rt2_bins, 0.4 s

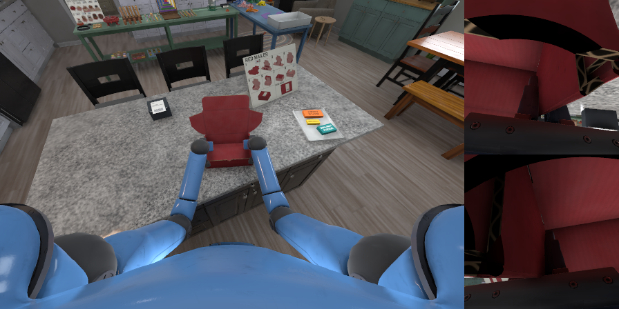R 671 -101 1051, 64 5 -77, -8 100 0, 14. L 645 151 1061, 64 6 -76, -9 100 0, 14. Base. Head 0 55. Camera 97 0 1758, 58 0 -82, 0 -100 0

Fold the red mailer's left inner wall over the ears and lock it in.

0 128 128 128 128 128 128 243 128 128 128 128 128 128 234 128 128 128 128 128
